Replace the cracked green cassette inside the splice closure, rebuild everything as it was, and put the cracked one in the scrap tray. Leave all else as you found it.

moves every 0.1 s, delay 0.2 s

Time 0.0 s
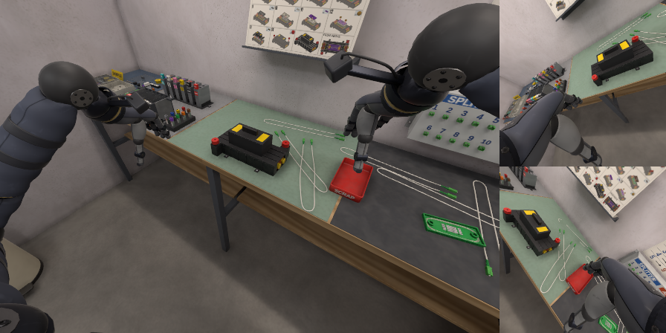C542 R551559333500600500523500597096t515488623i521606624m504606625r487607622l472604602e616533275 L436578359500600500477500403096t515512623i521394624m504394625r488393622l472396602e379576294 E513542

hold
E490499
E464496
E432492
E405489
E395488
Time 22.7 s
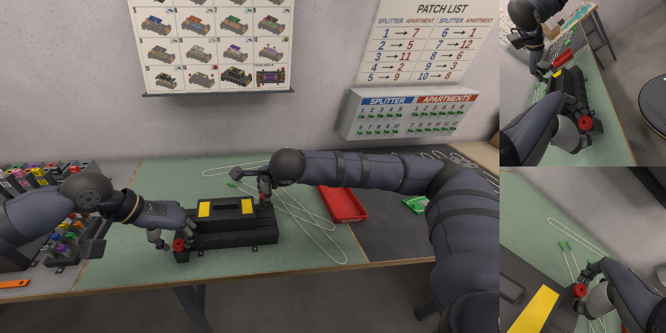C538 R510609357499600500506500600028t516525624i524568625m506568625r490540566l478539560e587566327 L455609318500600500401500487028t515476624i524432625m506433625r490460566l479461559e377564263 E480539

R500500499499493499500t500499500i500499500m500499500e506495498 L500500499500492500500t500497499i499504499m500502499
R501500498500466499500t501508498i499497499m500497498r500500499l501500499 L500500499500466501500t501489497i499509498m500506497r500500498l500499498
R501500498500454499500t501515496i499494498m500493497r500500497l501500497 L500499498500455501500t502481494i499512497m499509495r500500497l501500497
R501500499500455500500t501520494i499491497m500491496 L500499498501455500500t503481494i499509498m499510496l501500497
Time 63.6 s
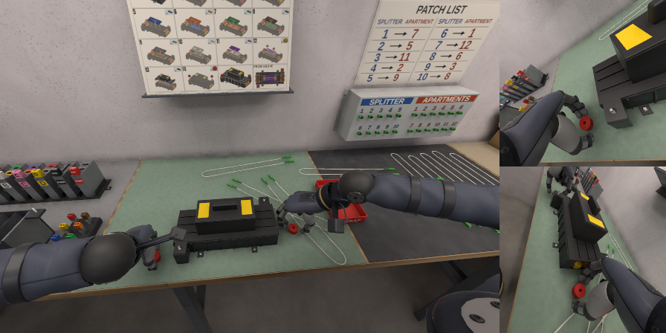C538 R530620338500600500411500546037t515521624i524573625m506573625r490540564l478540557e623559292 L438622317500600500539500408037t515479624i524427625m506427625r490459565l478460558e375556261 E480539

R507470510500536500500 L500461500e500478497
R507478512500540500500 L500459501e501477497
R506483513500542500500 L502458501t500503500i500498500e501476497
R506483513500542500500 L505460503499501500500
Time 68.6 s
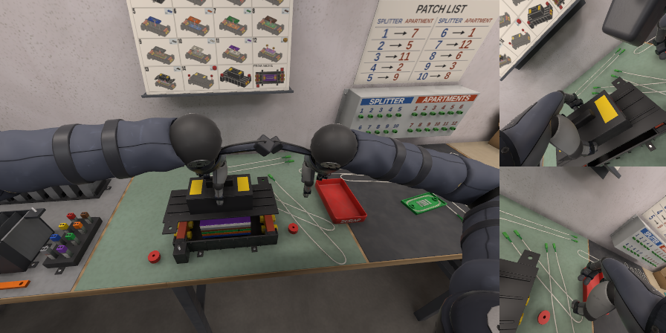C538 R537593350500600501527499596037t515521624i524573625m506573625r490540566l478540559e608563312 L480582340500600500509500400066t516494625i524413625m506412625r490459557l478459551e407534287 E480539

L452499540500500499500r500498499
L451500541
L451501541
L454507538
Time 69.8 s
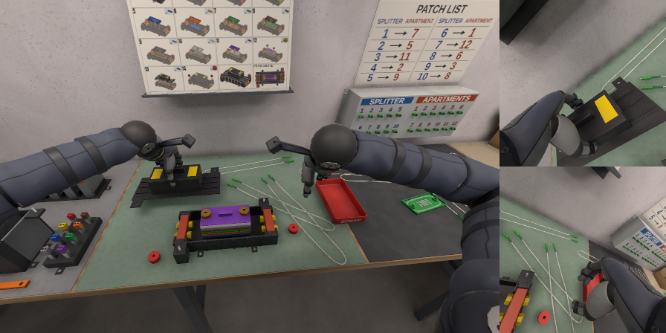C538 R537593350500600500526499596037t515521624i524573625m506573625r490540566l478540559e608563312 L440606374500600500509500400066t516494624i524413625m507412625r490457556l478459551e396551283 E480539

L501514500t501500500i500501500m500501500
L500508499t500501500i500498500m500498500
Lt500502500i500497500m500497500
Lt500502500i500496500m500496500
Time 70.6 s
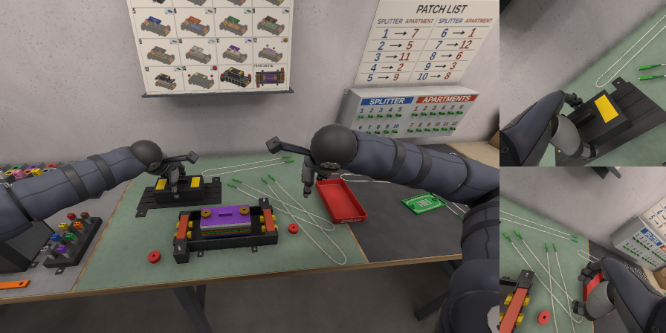C538 R537593350500600500527499596037t515521624i524573625m506573625r490540566l478540559e608563312 L440615374500600500509500400080t516501624i524406625m507406625r490457557l478459552e396557283 E480539

Lr500499505
Lt500499500r500500505l500500502
R493500498 L500493500r500499505
R482500495e484501515 L500480500r500500505l500500502
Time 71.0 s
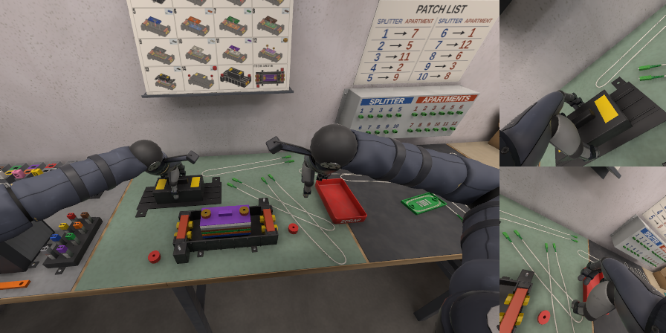C538 R537593350500600501527499596037t515521624i524573625m506573625r490540566l478540559e608563312 L440615374500600500509500400081t515501624i524406625m507405625r490459563l479461557e396557283 E480539

R468499491e472499525 L500464499500502500500t500491500i500509500m500508500r500501502l500500502e499480498
R455499487e459492533 L501451497500505500500t500488500i500512500m500512500e498474498
R447499485499500501500e450483535 L506455491500514500500t500488500i500512500m500512500r500501499e492479493
R445498485 L513474483499527500500t500489500i500512500m500512500
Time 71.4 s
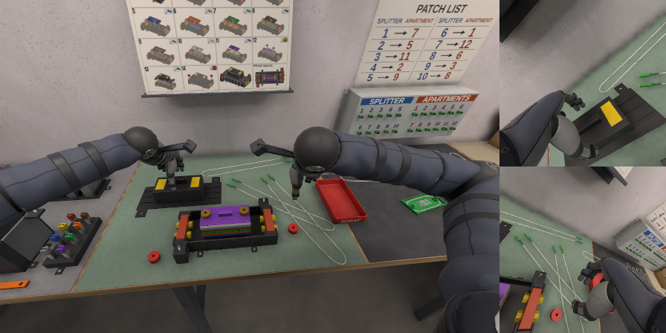C538 R527593347500600500526500596037t515521624i524573625m506573625r490540566l478540559e601563318 L440604374500600500507500400072t515497624i524410625m507409625r490459567l478461559e396553283 E480539

R447499485 L517490478499535499500t500489500i500510500m500511500
R451501486 L518497477500538499500i500505500m500505500
R463506490e461453509 L519500476500538499500t500498500i500503500m500504500
R479513494e480459503 L520500476500538500500t500502500i500501500m500501500
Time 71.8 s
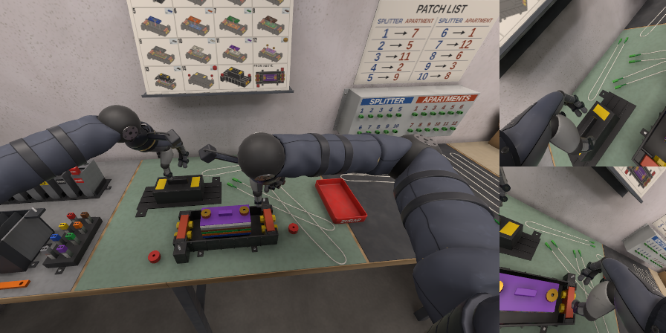C538 R504592340500600500527500596037t515521624i524573625m506573625r490540566l478540559e578557332 L446593366500600499466499406043t515483624i524425625m507425625r490460566l478461559e392549279 E480539

R494513497500500500500e491482500 L520499476500538500500t500494499i499505499m499505499r500500499
R499508499 L520499477500538500500t500498500i500501500m500501500r500499500
L519501478500538500500t500492499i500504499m500504499r500500499
L518501478500538500500t500501500i500498500m500498500r500500501
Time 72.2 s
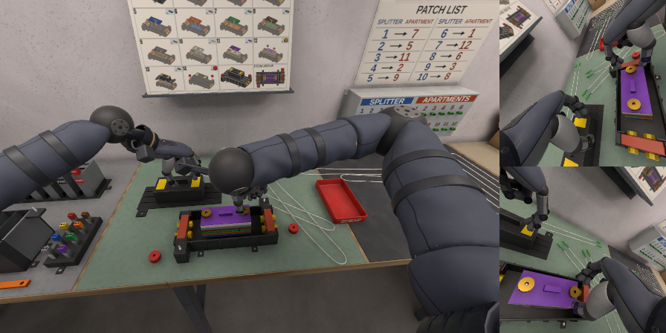C538 R495597338500600500526500596037t515521624i524573625m506573625r490540566l478540559e566544335 L455593356500600500420500440037t515480624i523428625m506428625r490460566l478461559e390554278 E480539

L519499477500538500500e516505512
L519499476499538500500e519502514
L519499477500537500500e521502515
L518500479500535500500e521502513
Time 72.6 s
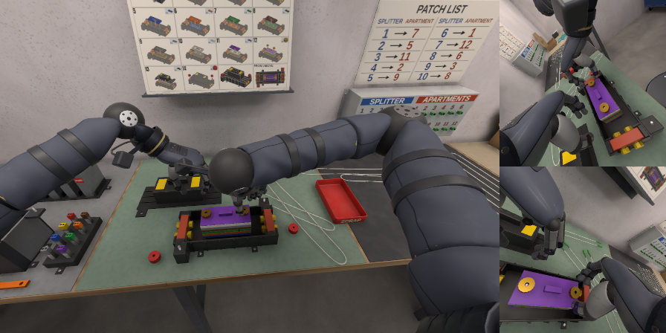C538 R495597338500600500526500596037t515521624i524573625m506573625r490540566l478540559e566544335 L463593345500600500400500493037t515478624i523427625m506427625r490460566l478461559e395558282 E480539

L514506483500528500500e518502511
L508515489499517500500
L503516495499508500500
hold
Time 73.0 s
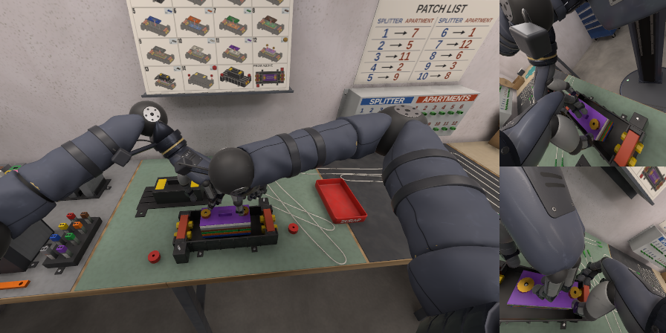C538 R495597338500600500526500596037t515521624i524573625m506573625r490540566l478540559e566544335 L470594337500600500408500539038t515479624i523427625m506426625r490460567l478461559e403559287 E480539

L500502500
hold
hold
hold
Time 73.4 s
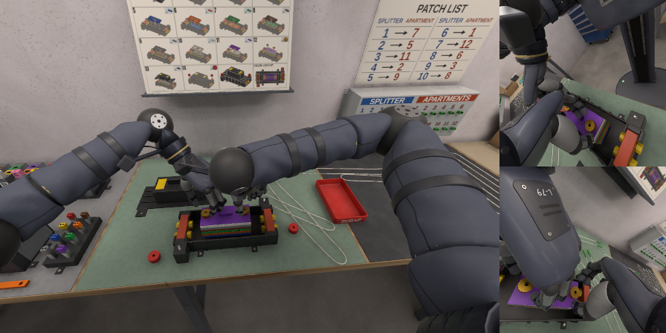C538 R495597338500600500526500596037t515521624i524573625m506573625r490540566l478540559e566544335 L470598336500600499410500543038t515479624i523427625m506426625r490460567l478461559e405561288 E480539

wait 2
R500506500t500504500i500496500m500496500 L500505500t500496500i500504500m500504500
R501512500e500499500 L500510500501500500500
R500513500t500501500i500499500m500499500e499496500 L499513501m500504500
R499510499t501505499i500499500m500498499e497497500 L499511500t500497500i500501500m500501500r500500499
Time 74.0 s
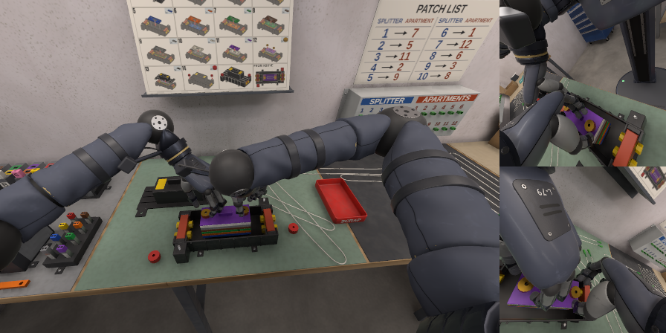C538 R495599338500600500526500596034t515522624i524571625m506571625r490540566l478540559e566544335 L470599336500600500410500543034t515478624i523428625m506428625r490460567l478461559e405561288 E480539

R500506499t500501500i500499500m500499500e499499500 L500506499t501487497i500505499m500506498r500500497l501500498
Rt501506499i500497500m500496499e501499500 Lt500497500i500501500m500502500r500500499l501500500
Rt501511498i499494499m500494499r500500497l501500498 Lt501488497i499506499m500506499r500500498l501499499
R500500500t500499500i500501500m500501500r499500500l501500501 Lt499507502i500498501m500497502r500500501l500500501
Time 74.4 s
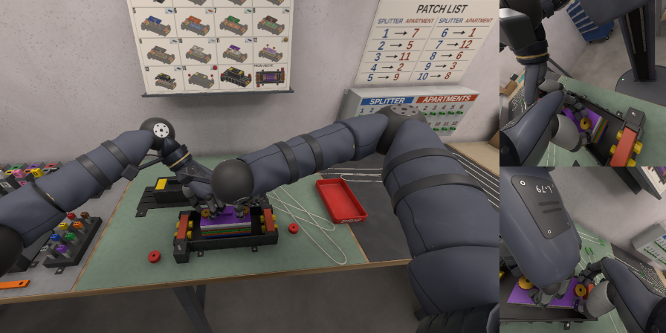C538 R495603338500600500526500596028t515526624i524569625m506569625r490540566l478540559e566543335 L470603337500600500410500543022t516470623i523433624m506433624r490460565l479461558e404564287 E480539

Rt499496501i500498500m500498501r500500501 L500500500t499506501i501501501m500502501r500500501l500500501
R500500500500499500500i501498501m500497501 L500500500500499500500t500500501i501499500m500501500
R500501500500498500500 L500501500500498500500t501485496i499506498m500507497r500500498l500500499
Ri500496500m500495500e499496499 L500501500500499500500t503474491i498511496m500511495r500500497l501500497
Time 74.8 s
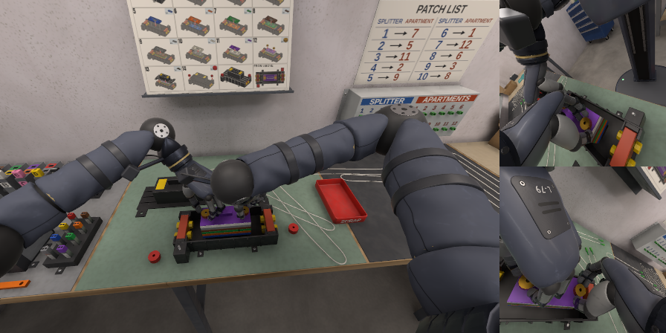C538 R495603338500600500526500597025t515526624i524566625m506565625r490540566l479539560e566543335 L470603337500600500409500542025t515474624i524433625m506435625r490460566l479461559e404564287 E480539

R500501500500501500500t500503500i500499500m500499500 L500501500500501500500t502478492i499510497
R500500500500500500500t501512498i499495499m500496498r500500498l500500498 L500500500500500500500t501484495i499507499m499508498r500500497l501499497
R500500499500498500500t502521494i498491497m500491496r500500497 L501500500500498500500r500500497
R500500499500500500500t503526490i498487495m500488494l500500497 L501500499500500500500l500500498
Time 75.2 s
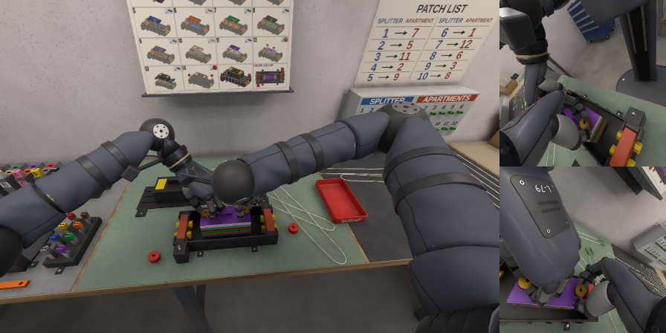C538 R495603338500600500526500597021t515527624i524564626m506563626r490540566l479539560e566542335 L470603337500600500409500542017t516467623i524436624m506436624r490460563l479461557e404564287 E480539

R500500500500499500500t501517494i499491497m500491496r500500497 L500500499500499500500t501483494i499508498m500508497r500500497l500500498
R500500500500480500500t501514495i499492497m500492496r500500497l501500498e519495495 L500501500500480500500t502481493i499509497l500500498
R500499500500459501500l501501498 L500501500500458501500t502479492m500509496r500499497l500499498
R501499500500450501500t501517494r500500497l501501498 L500500499500450500500t502478492i498510497m500509496l500499498e465494476
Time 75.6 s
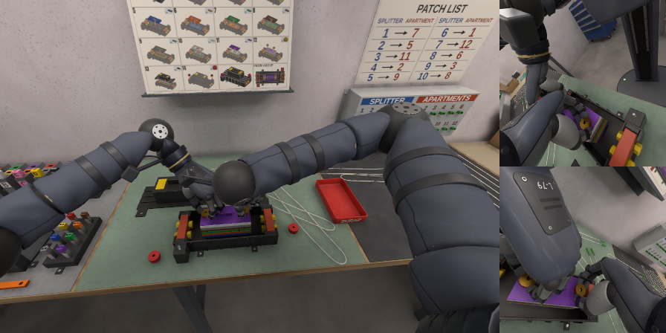C539 R495603338500600500520500598016t515531623i524562625m506562624r491540563l479540557e566542335 L470603336500600500407500537016t515468623i523436625m506438624r490460560l479460554e404564287 E480539

R501499500500450500500t501518494i498491497m499491496l500500498 L500501499500450500500t502477491i498511497m500510496
R500499500500454500500t501520493i498490497m499490496r499500497l500500498e543503480 L501500500500454500500t503477491r499499499l500499499
R500500500500457501500t501522492i498488496m499489495l500500498e534497481 L501500500500457499500l500499499
R501500500500459501500r500501498l500501498 L501500500500459499500m500509496r499499499e493492494
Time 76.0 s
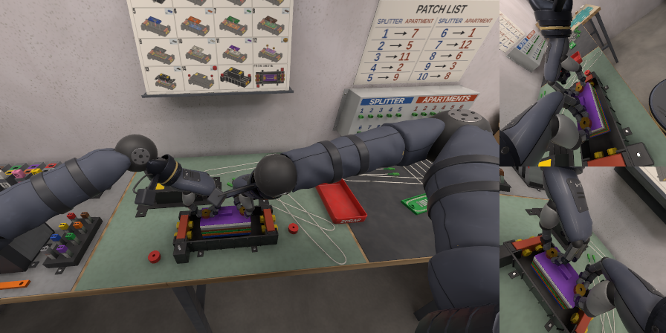C538 R495603338501600500443501582015t516532623i524563625m505562624r490540559l479540554e590543326 L470603336499600500409499458015t514468623i524437625m506438624r490459557l479459552e388560276 E480539

R501500500500461500500t501524491i498486496m500487495r500501498 L501500500500461500500
R501500500500463500500l500501499 L501501500500463500500
R501500500500464500500 L501501500500464500500i498510496r500498499
R501500501500465501500r500502499l500501499 L501500501499464500500
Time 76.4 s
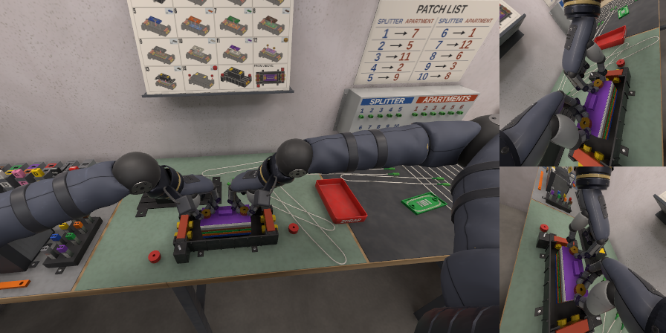C538 R496603338500600500409500542015t516532623i524562625m505561624r490541557l479541552e597542322 L470603336500600500442500419015t514468623i524437625m506438624r490458556l478458551e387558275 E480539

R500500501500465500500e495517506 L501500501499464501500
R500500501500462500500t501522492i498487495m501488495e487528511 L501500501500461501500
R501500501500455500500t501521492m501489495 L501501501499454501500
R501500500500455500500t500514496i498492498m500492497 L501500501499455501500t503484495i499507498m500507497
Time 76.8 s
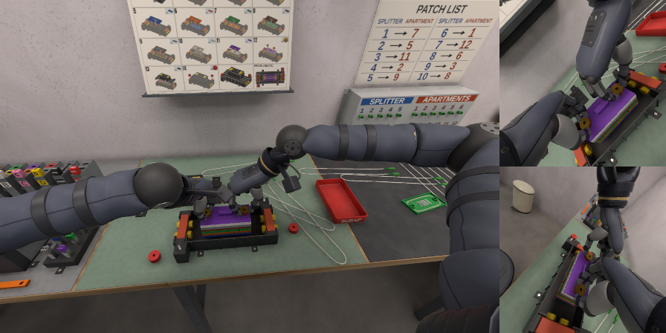C538 R496603339500600500400500490014t516532623i524562625m505561625r490543556l478542551e596546323 L470603336501600500492500400015t514468623i524437624m506438624r490457556l478458551e392557279 E480539

R501500500500471500500t500503499i499498500m499498499 L500500501500472501500t501496499i500501500m500502500
R501500500500488500500t500499500i500501500m499500500 L500500501500488501500t500501500i500499500m500499500
Rt500498500i500502500m499502500 Lt501502500i500497500m500497500
Rt500497500i500503500m500503500 L500501500t501502500i500496500m500496500
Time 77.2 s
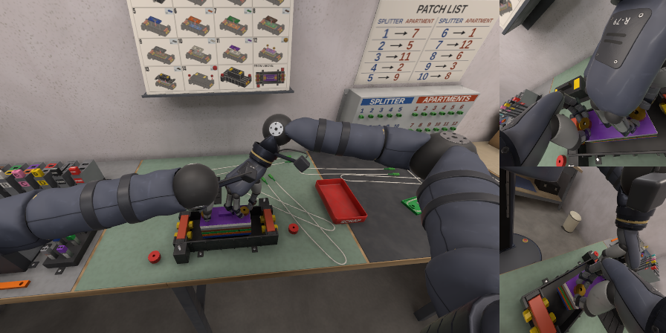C538 R495603339499600500418499443017t515531624i524563626m505562625r490543556l478542551e588554328 L471603336501600501542501409017t513469624i524437624m506437624r490457556l478458551e403558287 E480539

Rt500496500i500505500m500505500r500499501l500499501 Lt501502500
Rt500496500m501506499r500498504l500498503 Li500499500
Ri500503500m501505500r500499504l501497504 Li500501500
Rm502504500r500499507l501498505 Lt501502500i500501500m500499500r500501502l500501501
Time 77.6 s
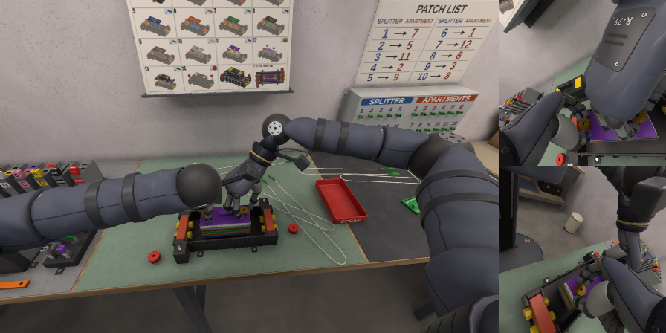C538 R496603339499600500419499442024t515527624i524567626m505566625r490542556l478542551e587554328 L471603336500600500543500410024t514472624i524433624m506433625r490457556l478458551e404558288 E480539

Rt500499501i499500500m502504501 Lt501503500i500499500r500502506l501502505
Rr500499504 Li500498501m500499501r500502504l500501504
R500500500500507500500l500500502 L500500500500507500500t501502501m500499501r500503504l500501503
R500500500500527499500r500500502 L500500500500527500500r500502504l501502503
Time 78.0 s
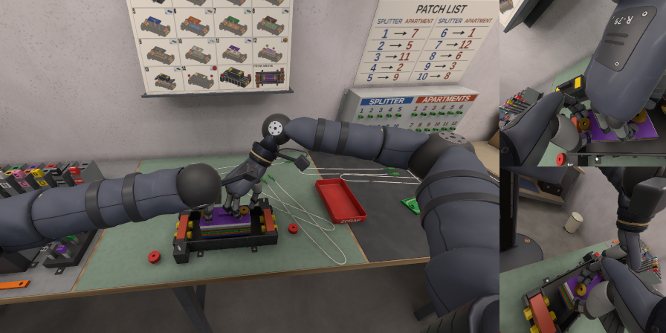C538 R496603339499600500419499442029t515525624i524569626m507569625r491540564l479539557e587554328 L470603336500600500543500410026t514474624i524433624m506432625r490458559l478460554e404558288 E480539

R499500499500543499500l500500502e526490485 L499499499500543500500i500499500l501502503e466496478
R499500498500544500500m499502501e521486486 L498499499500544499500
R499500499500541500500 L498499500500541499500r500500502l500500502
R499501500500539500500m499501501 L499500501500540500500
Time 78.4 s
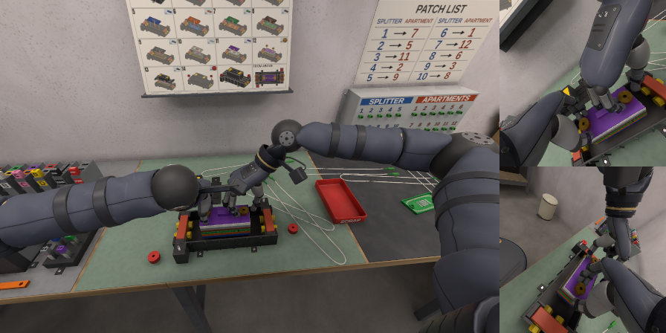C538 R496603339500600500402500482029t515525625i523569626m507570625r491540566l479539559e593552325 L470603336500600500501500400029t515476625i524432625m506432626r490461564l479462557e396557283 E480539

R500501500500538500500m499499500 L499500501500539500500r500499501e484495486
R500500499500538500500m500498500e498505502 L499500500500537499500r500499501l500499501
R499499500500539500500e493517507 L499499500500538499500
R499500501500540500500e485520512 L500500501500540499500
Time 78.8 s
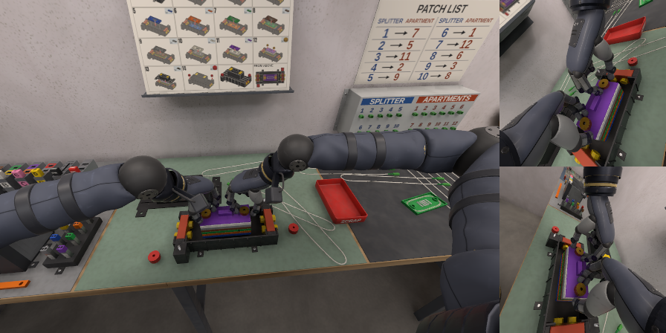C538 R496603338500600500408500539030t515525625i523569626m506571626r491540566l479539559e598548321 L470603336499600500444499417029t515476625i524431625m506432626r490460565l478462559e388556276 E480539

R499500501500541500500 L499500502501541500500
R499500500500544500500 L500500501501543500500e514519511
R499500500500546500500t500504500i500496500m500497500 L500500499500545500500t500496500i500502500m500503500
R499500500500548500500t500506500i500494500m500494500 L500500499500549500500t500494500i500505500m500505500
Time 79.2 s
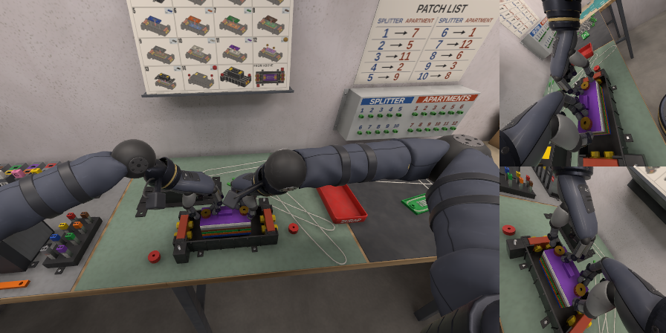C538 R495603338500600500455500589029t515525625i523569626m507569626r491540566l479539559e588554328 L470603337500600500404500471029t515476625i524431625m506432626r490460566l478461560e389561277 E480539

R500500500500550499500t500506500i500494500e447497519 L500500501500550500500t500494500m500506500
R500500500500536499500t500505500i500495500m500494500 L501501501500536500500t500495500i500505500m500505500
R500499500500515499500t500505499i500497499m500497499 L500500500500515500500t500499500i500501500m500501500
R501500499500487499500t502514495i499494498m499494497r499500497l500501498 L499500499500487501500t500492497i499504498m500503498r500500499l501500499
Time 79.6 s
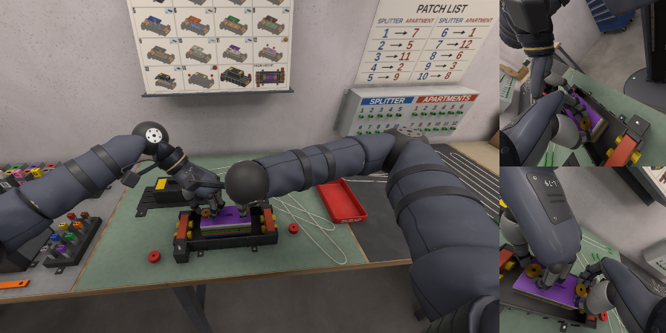C539 R495603338499600500519500598019t515529625i524563626m507564626r491540566l479539559e569554334 L470603336501600500407501536019t515470625i524435626m506438626r490460566l478461560e403564286 E480539

R501500499500462499500t503519493i499492497m499492496l501500497e539495489 L499500499500462501500t501483494i498508497m500506496r500500497l501500497
R501500499500452499500r500500497l501501497 L499500499501451500500t502478492i498511497m500509496
R501499500500451500500t500520493i498490496m500492496r500500497l501501498 L500500499501450500500t503480493i498511497m500510496r500500497e469490477
R501499500500453500500m500491496l501500498 L501500499500453500500t504481493i498512497r500500497l501499497
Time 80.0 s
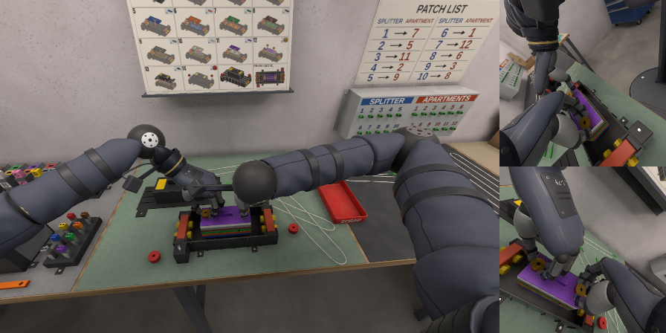C538 R495603338500600500477500597016t517532624i524563625m506563625r490540563l479539557e581553331 L470603337500600500400500493016t514467624i524435625m506438625r490460564l479461557e393564280 E480539

R501499501500456501500r500500497l500500498e535498480 L501499499500457499500e490490492
R501499501500458501500l500500498 L501500499500459499500t505480493r500500497
R501499501500459501500r500501497l500500498 L501500499500460500500r500500497l500500498
R501499501500459501500t499519493l500501498 L501500499500460500500
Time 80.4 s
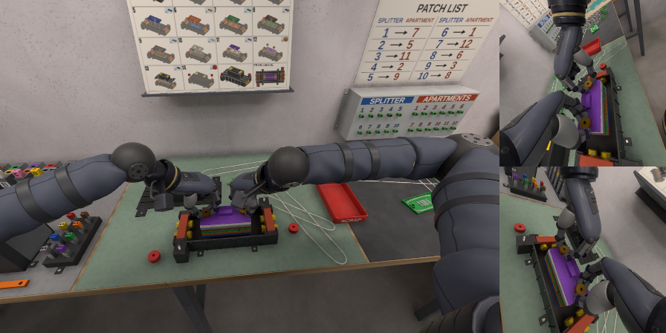C538 R496603338500600500421500562016t517532624i523563625m506563625r490540560l479540554e596552323 L470602336500600500426500433016t514468624i524436625m506438625r490460561l479460555e386558275 E480539

R501499501500459501500 L501500499500459500500r500499497l500500498
R500499501500459500500r500501498l500501498 L501500500500459500500
R500499501500459500500 L502500500500459500500
R500499501500455501500e480518512 L502500500499455500500r499499499l500499499
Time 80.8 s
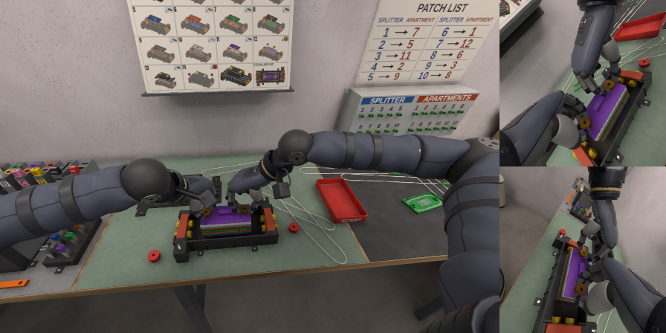C538 R496603338500600500401500513016t516532624i523563625m506564625r490541558l478541552e598553321 L470602336501600500470500404016t514468624i524436625m506439625r490459558l479460552e388556277 E480539

R500499501499451501500t499516494i499491497m500492496r500501499 L502500501499451501500t504482494i499509497m499508497
R500500501499464501500t499507498i500496499m500497499 L502500501500464501500t502492498i500504499m500503499r500499500
R500500500500485500500t500499500i500501500m500501500r500500501 L501500500500484501500t501500500i500499500m500499500r501501500l500501501
R500499500501513499500t500498500i500502500m500502500r500499501 L500500500499512500500t501501500i500497500m501498500
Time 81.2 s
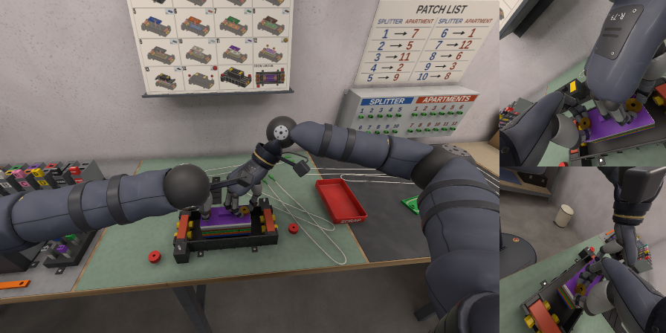C538 R496603339499600500414499449016t516532624i524563625m506563625r490542556l478541551e590560326 L470603336501600500535500406016t513468624i524437625m506439625r490458557l478459551e400557286 E480539

R500499500500538499500t500497500i499503500m500503500 L500500500499538501500t501502500i500496500m500497500e472497482
R501500500500547500500t500497500i499503500m500503500 L500500499500547501500t501503500i500495500m500496500
R500500499500544500500i499502500 L500500499500545500500t501504500i500497500m500495500r500501502l501500502
R500500499500542500500 L499501500499542499500m500496500r499499505l501501504e477499481
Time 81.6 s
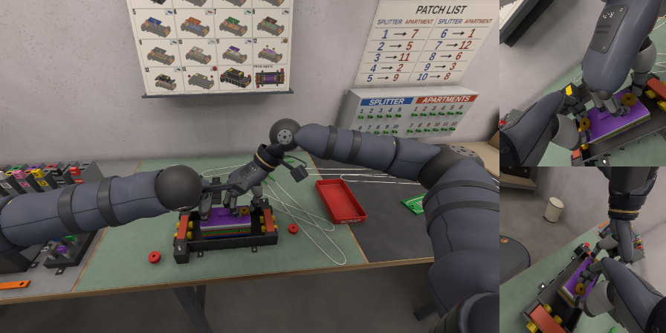C538 R496604339500600500403500476022t516529624i524567625m506566625r490541557l478541551e592560325 L470604336500600500507500400022t514472624i524434625m506436625r491459557l478460552e397558284 E480539

R499500500500542501500t500498500r500500501l500499501 L498500501499541499500r499500505l500501503e483494485
R499500499500541501500t500498500i501500500r500500503l500499503e498500501 L499499501500541500500r500501504
R500499499500541500500r500500504 L500499500500540500500r500501503l500500502
R500500500500541500500t499498500i501501500r500499502l501499506 L500501500500540499500
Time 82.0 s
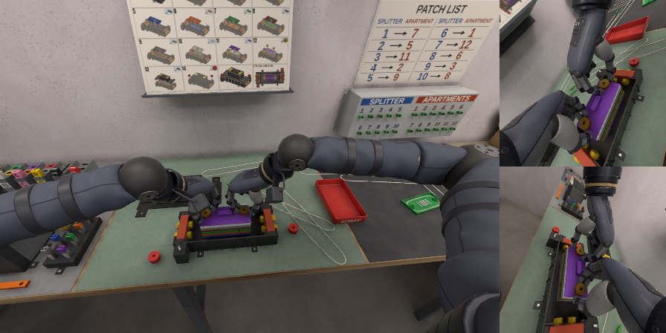C538 R496603338500600500408500539026t516527624i523568625m506568625r490541558l478541552e598556321 L470603336500600500446500416029t514475624i524432625m506431625r490460562l478461556e388556276 E480539

R499499501500541500500m500501500r500498504l501499504 L499500501500541499500r500500502
R499500500499543500500l500500503 L499500501500543500500r500500502l501500502
R499500500500546500500t500501500i500498500m500498500r499500505l500500503 L500500501500546500500t501498500i500501500m500502500r500499502l500500502
R499501500500549499500t500504500i500495500m500495500e450500522 L500501500500549500500t501495500i500504500m500504500l500500502
